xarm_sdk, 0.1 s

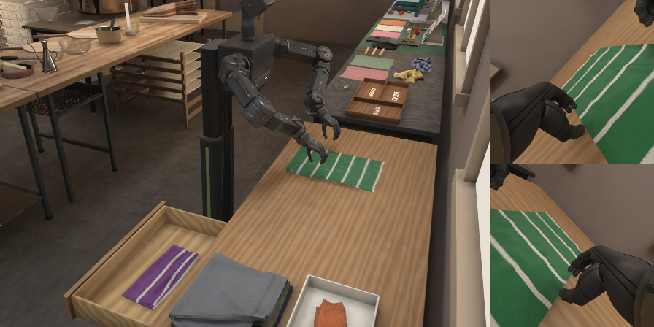R 453 -135 904, 13 5 -99, 97 20 14, 31, tips 13 18 104, 17 61 105, 4 61 105, -11 61 102, -23 64 91. L 451 114 904, 13 -5 -99, -97 19 -14, 31, tips 12 -18 104, 17 -61 106, 3 -61 105, -11 -62 102, -24 -63 92. Base. Camera 825 -1805 1836, -34 80 -49, 92 40 1
right.set_servo_cartesian([452.8, -135.3, 904.5, 171.9, -1.3, 101.9])
right.set_gripper_position(330)
right.move_thumb(12.6, 17.5, 103.9)
right.move_index(17.2, 61.4, 105.0)
right.move_middle(3.6, 61.5, 105.1)
right.move_ring(-10.7, 61.2, 102.3)
right.move_little(-23.2, 63.6, 91.3)
left.set_servo_cartesian([450.6, 114.4, 904.5, -172.2, -1.6, -101.4])
left.set_gripper_position(323)
left.move_thumb(12.4, -17.8, 104.2)
left.move_index(17.2, -61.0, 105.6)
left.move_middle(3.4, -61.0, 105.2)
left.move_ring(-10.7, -61.6, 101.9)
left.move_little(-23.6, -63.1, 92.0)
base.move(0.0, 0.0, 0.0)

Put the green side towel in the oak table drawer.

right.set_servo_cartesian([505.2, -136.1, 898.7, 173.9, -0.4, 98.3])
right.set_gripper_position(329)
right.move_thumb(12.7, 16.8, 104.1)
right.move_index(17.3, 61.6, 105.1)
right.move_middle(3.6, 61.3, 105.5)
right.move_ring(-10.7, 61.3, 102.3)
left.set_servo_cartesian([502.9, 113.5, 898.7, -174.3, -0.1, -97.9])
left.set_gripper_position(327)
left.move_thumb(12.6, -17.6, 104.6)
left.move_index(17.8, -61.6, 105.2)
left.move_middle(3.4, -61.6, 105.1)
left.move_ring(-10.8, -61.9, 101.8)
left.move_little(-23.8, -62.5, 92.5)
